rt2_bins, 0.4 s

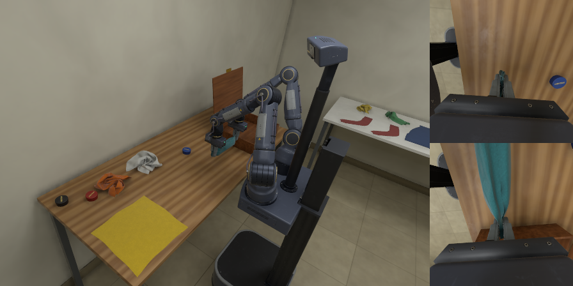R 408 -183 146, -1 0 -100, 100 0 -1, 8. L 409 56 145, 0 1 -100, 100 -1 0, 5. Base. Camera -205 1082 1006, 43 -72 -55, -81 -57 11

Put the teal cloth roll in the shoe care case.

0 128 128 128 128 128 128 242 128 128 128 128 128 128 249 127 121 128
